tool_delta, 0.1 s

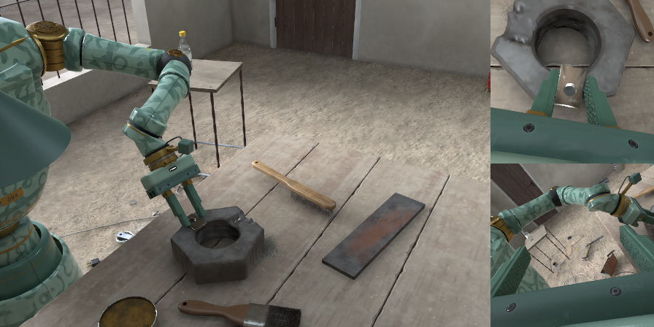R -450 347 681, 57 15 81, 73 37 -58, 110. L -143 598 781, 43 80 -43, -71 1 -70, 32. Camera 1447, -3 52 85, 100 6 0

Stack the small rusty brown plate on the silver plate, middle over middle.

R500500500 L498500501500499500487
